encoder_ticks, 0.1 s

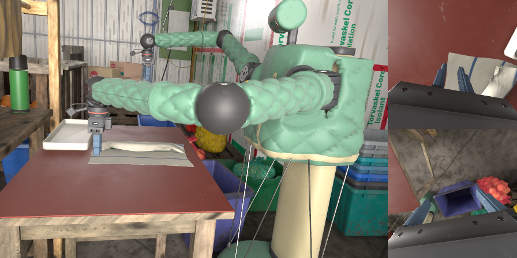R joints 12 112 -15 108 110 -82 12, 567 -684 236, 0 0 -100, 0 -100 0, 110. L joints 87 36 -91 97 -93 87 -125, 808 111 46, 0 0 -100, -11 -99 0, 27. Torso joints 581. Base. Camera 771 1136 386, -27 -93 -24, -96 26 9
2185,3321,1883,3280,3298,1118,2184,110,3036,2461,1012,3157,986,3040,627,27,581,0,0,2048

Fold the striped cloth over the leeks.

2185,3321,1883,3280,3298,1118,2184,110,3018,2461,1004,3152,971,3023,625,27,581,0,0,2048
